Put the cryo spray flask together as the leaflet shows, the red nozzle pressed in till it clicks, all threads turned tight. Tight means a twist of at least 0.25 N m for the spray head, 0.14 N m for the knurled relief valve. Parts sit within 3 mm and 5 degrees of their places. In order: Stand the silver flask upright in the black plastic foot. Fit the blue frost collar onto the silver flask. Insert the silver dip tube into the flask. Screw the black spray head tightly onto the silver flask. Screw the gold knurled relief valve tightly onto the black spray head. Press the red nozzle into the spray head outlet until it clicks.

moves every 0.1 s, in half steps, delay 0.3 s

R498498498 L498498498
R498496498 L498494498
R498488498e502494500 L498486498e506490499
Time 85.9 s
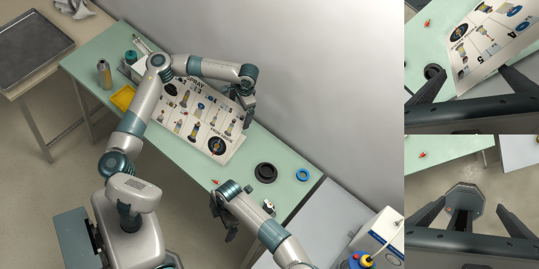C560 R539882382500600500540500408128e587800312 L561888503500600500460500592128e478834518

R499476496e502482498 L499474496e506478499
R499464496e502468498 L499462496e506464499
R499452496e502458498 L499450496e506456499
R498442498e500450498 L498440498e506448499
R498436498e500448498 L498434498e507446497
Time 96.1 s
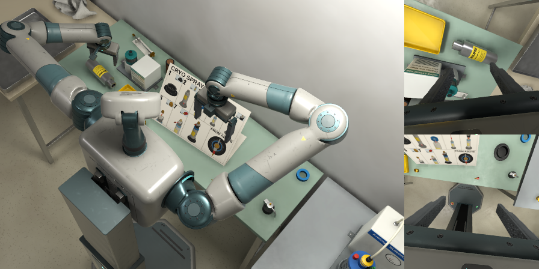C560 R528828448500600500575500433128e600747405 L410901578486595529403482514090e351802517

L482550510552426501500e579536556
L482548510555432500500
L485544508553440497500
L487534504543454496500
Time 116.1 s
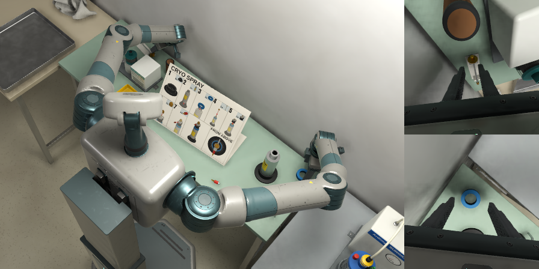C560 R639928460500600500480500402084e619818387 L465924620459583537422489438033e434828545

R498526502
R498548502
R498562502
R498560498
R498546500
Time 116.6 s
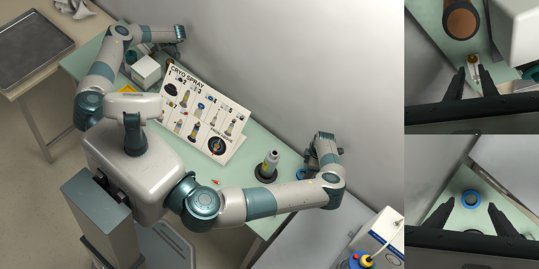C560 R639931460500600500479500402084e618820389 L465924620459583537422489438033e434828545

R500524498
R499510496500500498500
hold
hold
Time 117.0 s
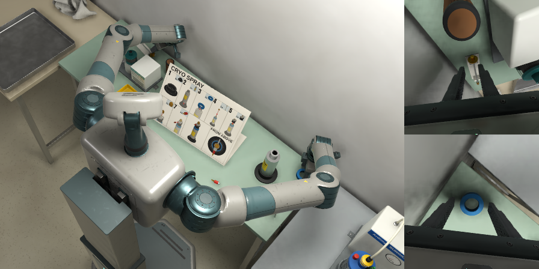C560 R639940460499600500479500402084e616826392 L465924620459583537422489439033e434828545

hold
R500498500500500500460
R500498500500500500460
R498498498500500500466
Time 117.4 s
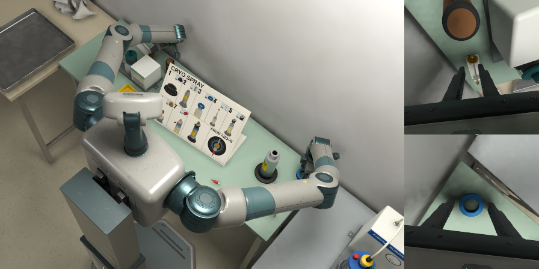C560 R639940460500600500479500402084e616826392 L465924620459583537422489438033e434828545

hold
hold
hold
hold
hold
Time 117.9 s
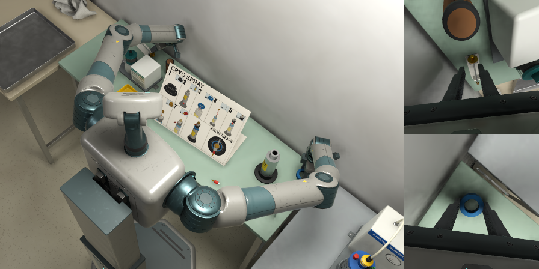C560 R639941460500600500479500402055e616827392 L465924620459583537422489438033e434828545

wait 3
R500480498
R498460498
R490426499
R476398497
R458380500
R441374500
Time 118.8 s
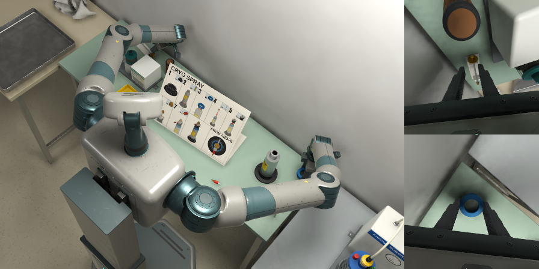C560 R639937460500600500479500402055e616825391 L465924620459583537422489439033e434828545

R429376500e513420478
R425376501
R423376501
R423378501
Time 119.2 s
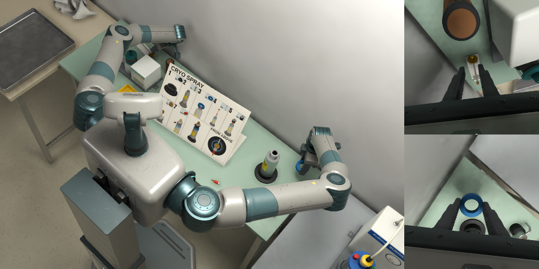C560 R632918461501600500479500402055e620813385 L465924620459583537422489438033e434828545

R421380501
R415388500
R403420502
R395460503500500502500e495476523
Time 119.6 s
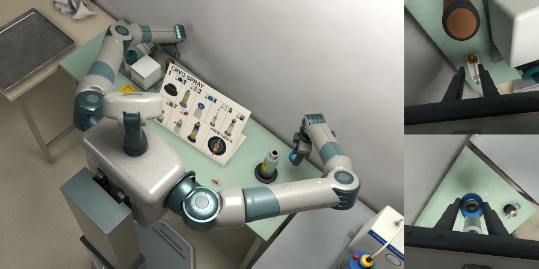C560 R620898461501600500479500402055e622800381 L465924620459583537422489438033e434829545

R407498501e494494529
R433518501e494504531
R462520499e495508521
Re499510510
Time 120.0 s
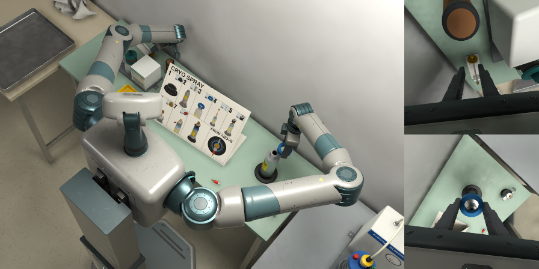C560 R604886462501600500479500402055e621792382 L465924620459583537422489438033e434828545

hold
hold
hold
hold
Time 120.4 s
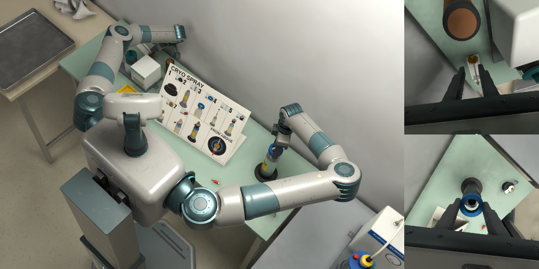C560 R598888462500600500479500402055e621793385 L465924620459583537422489439033e434829545

R500502498
R500506498
R503508496
R503510496
R501516496
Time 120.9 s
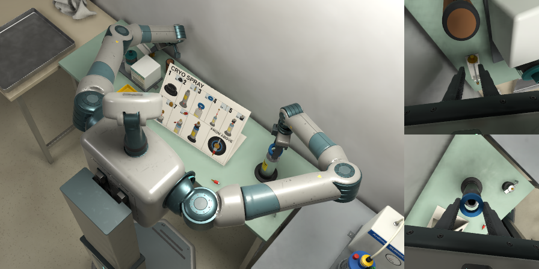C560 R598889462500600500479500402055e621793384 L465924620459583537422489438033e434829545

R501524496
R499534496
R501540496
R498538498
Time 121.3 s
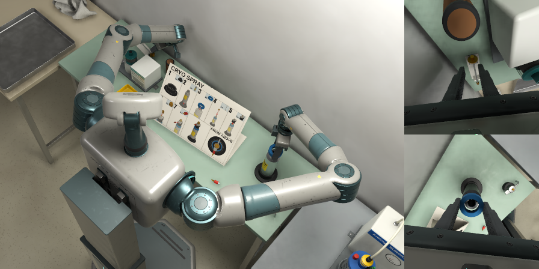C560 R598891462500600500479500402055e621794385 L465924620459583537422489439033e434829545

R498532498
R498520498
hold
hold
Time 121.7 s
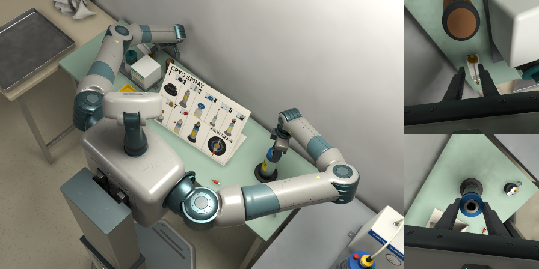C560 R598897462500600500479500402055e621798385 L465924620459583537422489438033e434829545

hold
R499500496500500500519 L499496496498506502500
R501496496 L500496498491516505500
R500484498 L500496498482536512500
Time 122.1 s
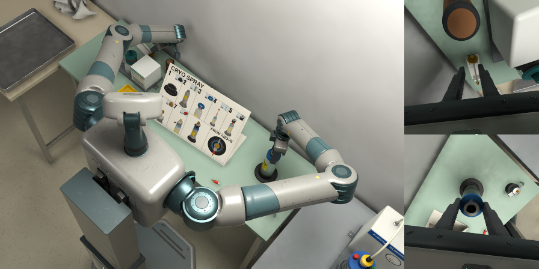C560 R598899462500600500479500402055e621800386 L465924620459583537422489438033e434829545

R500464498 L500496498473552518500
R499434492500502500500e501464490 L498498498466566523500
R497410481500504500500e504450474 L498498498464574525500
R496420445500512500500e508454445 L498496498462580527500
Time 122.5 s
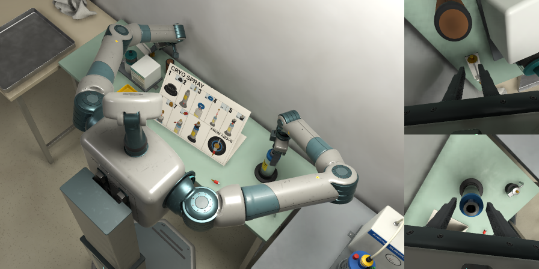C560 R598898462500600500479500402074e621799386 L465924620460584537416482450033e434828545

R495448408500520500500e510468417 L499496496462582527500
R497490382500526500500 L501494496462584527500e506490503
R497522376500530500500 L501496496464584525500
R496558386500530502500 L503496496464584525500
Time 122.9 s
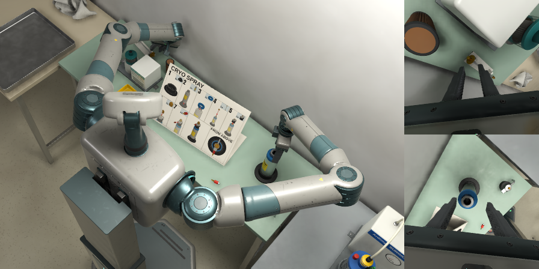C560 R598886457500600500475500403074e621792381 L465924620463586535407463494033e433827545

R496586402500530502500 L500498498466584525500
R496604417498530500500 L500498500466584525500
R497610425498530500500 L498498500466584525500
R496610429498528500500 L498498500466586523500e506494503
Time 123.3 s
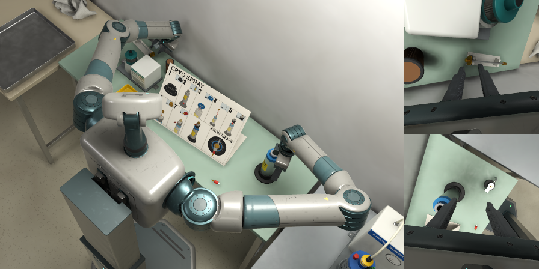C560 R597891438500600501459501409074e623792363 L465924620467588533424454545033e431824546

R495604433500526500500 L498496498468586524500
R496584445500522500500 L498496498471586522500
R496560459500516500500 L501498496471588522500
R497534477 L500498498471588522500
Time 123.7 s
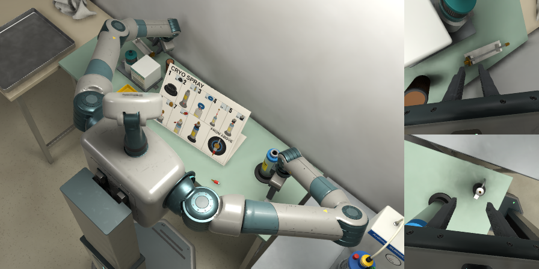C560 R597909426500600499444499417074e623803354 L465924620470590531462459583033e431823546

L500498498471588522500e506496501
Re501498506 L500498500473588522500
L498496500473588520500
L498496498475584519500
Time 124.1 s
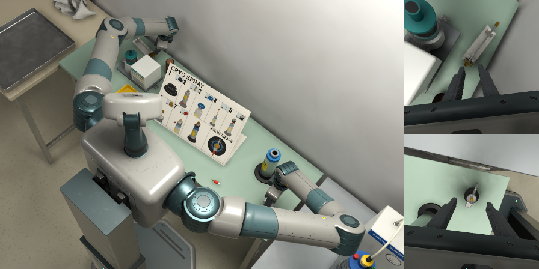C560 R597919419500600500437499422074e622809350 L465924620474592530513473595033e429822547

L498496498477578517500
L498496498484562514500
L498498498488544510500
L498498498493526505500
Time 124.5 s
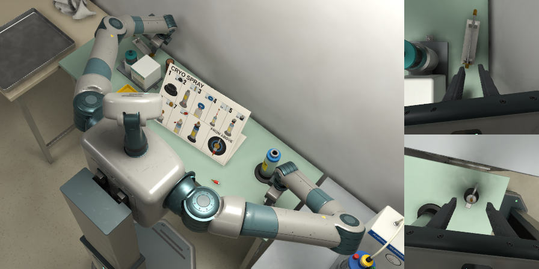C560 R597919419500600499437499422074e622809350 L465924620477593527560491580033e428821547

hold
hold
hold
hold
